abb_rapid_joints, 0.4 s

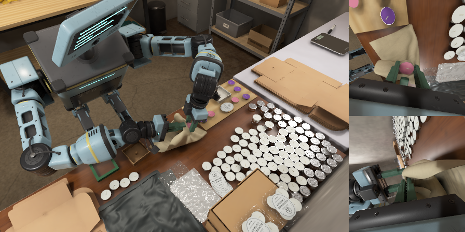R joints 116 16 -84 95 -120 20 -70, 570 174 107, 30 92 -25, -8 -24 -97, 3. L joints 139 41 -90 86 109 -92 116, 581 208 99, -7 -20 -98, 93 -36 0, 36. Torso joints 222. Base. Camera 988 -159 789, -53 38 -76, 60 80 -2
T_ROB_R: MoveAbsJ [115.9,15.6,-83.6,95.3,-120.5,19.7,-70.2], vmax, fine, tool0;
T_ROB_R: g_MoveTo 3.2;
T_ROB_L: MoveAbsJ [138.7,40.7,-90.0,86.3,108.6,-92.2,116.0], vmax, fine, tool0;
T_ROB_L: g_MoveTo 36.3;
Set_torso [222.3];
Set_base [0.0,0.0,0.0];

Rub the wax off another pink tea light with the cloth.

T_ROB_R: MoveAbsJ [116.0,15.4,-83.7,95.2,-120.3,19.6,-70.4], vmax, fine, tool0;
T_ROB_R: g_MoveTo 4.0;
T_ROB_L: MoveAbsJ [138.5,41.0,-89.9,86.7,108.7,-91.9,109.0], vmax, fine, tool0;
T_ROB_L: g_MoveTo 31.5;
